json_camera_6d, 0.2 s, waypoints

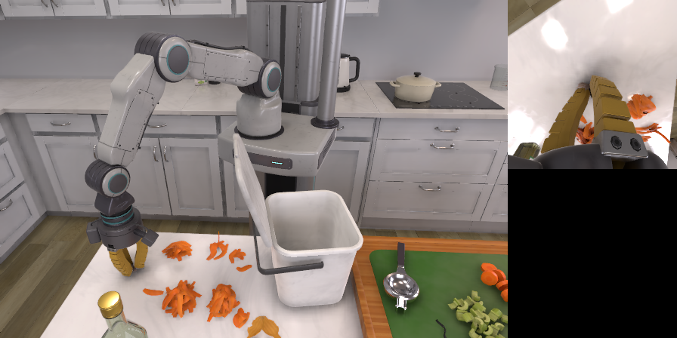R -282 229 787, 1 86 50, 23 -49 84, 8. Camera 599, -2 -86 -51
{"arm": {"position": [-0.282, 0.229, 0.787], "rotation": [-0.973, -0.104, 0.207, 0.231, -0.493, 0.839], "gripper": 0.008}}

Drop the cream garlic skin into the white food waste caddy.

{"arm": {"position": [-0.282, 0.223, 0.784], "rotation": [-0.973, -0.104, 0.207, 0.231, -0.495, 0.838], "gripper": 0.001}}
